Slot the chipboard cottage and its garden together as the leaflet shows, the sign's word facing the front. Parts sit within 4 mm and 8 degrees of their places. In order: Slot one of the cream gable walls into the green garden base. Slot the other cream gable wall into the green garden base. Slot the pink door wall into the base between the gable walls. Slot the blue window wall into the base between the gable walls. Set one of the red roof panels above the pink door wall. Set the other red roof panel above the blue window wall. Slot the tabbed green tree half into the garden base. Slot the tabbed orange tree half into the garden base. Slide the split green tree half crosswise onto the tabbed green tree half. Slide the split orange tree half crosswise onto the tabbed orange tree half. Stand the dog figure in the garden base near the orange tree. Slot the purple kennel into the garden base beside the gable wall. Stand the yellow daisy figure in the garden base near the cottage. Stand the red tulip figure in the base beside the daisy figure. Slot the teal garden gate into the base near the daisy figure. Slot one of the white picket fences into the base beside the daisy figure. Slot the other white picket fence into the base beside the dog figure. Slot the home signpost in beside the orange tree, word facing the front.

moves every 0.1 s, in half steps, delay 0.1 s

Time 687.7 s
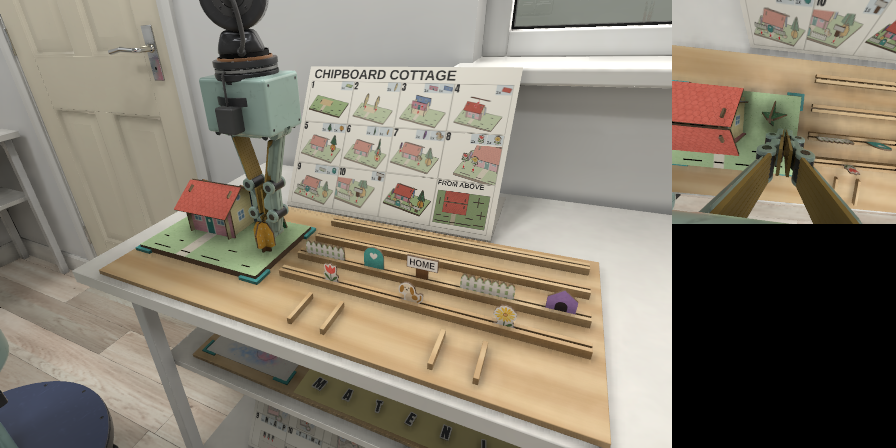C528 R466580402500600499587500452002e408393397

R500502500500500500510
R500502500500500500503
R500498500
R500486500
R500470500
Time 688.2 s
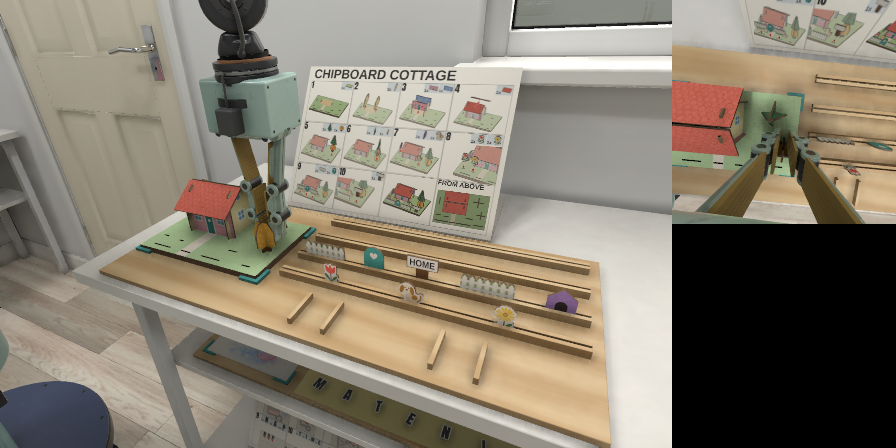C528 R466580402500600499587499452010e408393397

R500444500
R500422500499504502520
R503414497499516502500
R508426492501528503500
R524450480502536501500
